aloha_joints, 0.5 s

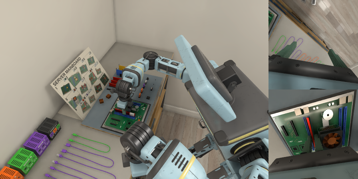R joints 115 53 -85 106 -92 92 83, 503 -269 56, 1 0 -100, -49 -87 0, 11. L joints 155 33 -102 83 119 -101 50, 526 199 300, 0 0 -100, 0 100 0, 110. Torso joints 376. Base. Camera 585 462 947, -14 -71 -69, -98 18 0
[2.707, 0.580, -1.787, 1.453, 2.071, -1.768, 0.867, 1.00, 2.007, 0.918, -1.480, 1.856, -1.612, 1.612, 1.452, 0.10, 0.376, 0.000, 0.000, 0.000]

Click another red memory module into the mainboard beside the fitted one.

[2.707, 0.579, -1.787, 1.454, 2.071, -1.768, 0.867, 1.00, 2.074, 0.922, -1.431, 1.844, -1.545, 1.699, 1.440, 0.10, 0.376, 0.000, 0.000, 0.000]
